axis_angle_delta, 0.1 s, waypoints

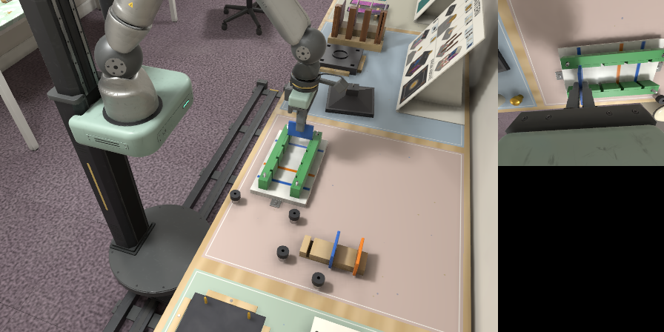R 507 54 86, 0 0 -100, -2 -100 0, 5. Camera 661 -758 754, -25 66 -71, 94 33 -2

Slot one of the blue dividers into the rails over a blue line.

position: 0.0 0.0 -0.3; rotation: 0.24 -0.90 -0.37 0.1; gripper: 0.0
